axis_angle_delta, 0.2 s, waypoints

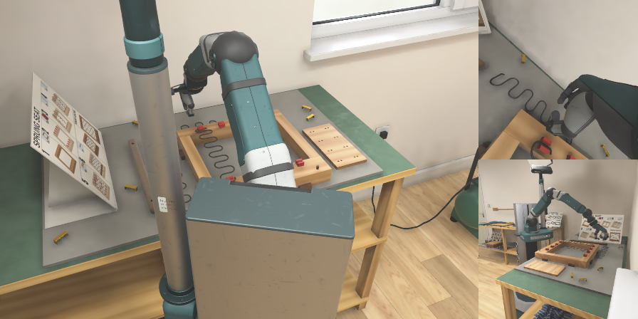R 624 349 105, -1 0 -100, 87 50 -1, 10, tips 17 29 106, 18 65 108, 6 44 74. Base. Camera -540 -33 830, 78 14 -61, 17 -99 -1

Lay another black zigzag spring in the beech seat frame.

position: 2.4 1.9 -2.6; rotation: 0.69 -0.61 -0.39 0.7; gripper: 0.9; thumb: 0.0 0.0 -0.1; index: 0.0 -0.2 -0.1; middle: 0.0 0.0 0.0
base: 0.0 0.0 0.0
